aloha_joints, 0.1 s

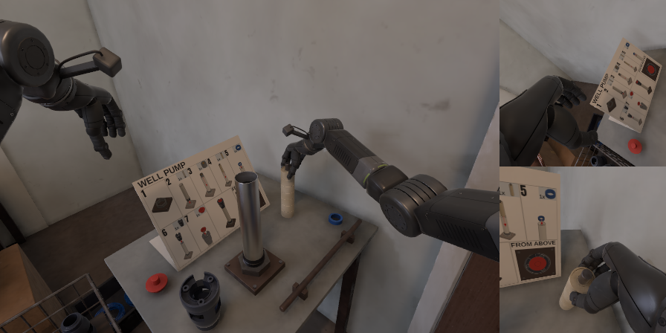R joints 56 21 -8 47 28 -62 17, 703 -349 188, 12 32 -94, 94 -35 0, 40, tips 15 20 124, 21 74 126, 4 76 125, -12 70 122, -27 71 109. L joints 86 28 -49 80 61 -82 16, 618 128 473, 16 -7 -98, -89 42 -17, 56, tips 15 -11 124, 22 -83 126, 4 -83 126, -12 -83 122, -28 -85 110. Torso joints 324. Base. Camera 76 119 665, 77 -40 -50, -50 -86 -7
[1.499, 0.481, -0.847, 1.394, 1.061, -1.435, 0.286, 0.59, 0.015, -0.011, 0.124, 0.022, -0.083, 0.126, 0.004, -0.083, 0.126, -0.012, -0.083, 0.122, -0.028, -0.085, 0.110, 0.977, 0.362, -0.136, 0.828, 0.491, -1.077, 0.295, 0.41, 0.015, 0.020, 0.124, 0.021, 0.074, 0.126, 0.004, 0.076, 0.125, -0.012, 0.070, 0.122, -0.027, 0.071, 0.109, 0.324, 0.000, 0.000, 0.000]

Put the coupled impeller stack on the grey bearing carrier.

[1.499, 0.482, -0.847, 1.395, 1.061, -1.436, 0.286, 0.59, 0.015, -0.011, 0.124, 0.022, -0.082, 0.126, 0.004, -0.083, 0.126, -0.012, -0.083, 0.122, -0.027, -0.085, 0.110, 0.980, 0.363, -0.136, 0.841, 0.489, -1.091, 0.302, 0.26, 0.017, 0.049, 0.115, 0.020, 0.053, 0.121, 0.005, 0.061, 0.121, -0.012, 0.066, 0.122, -0.027, 0.067, 0.109, 0.324, 0.000, 0.000, 0.000]
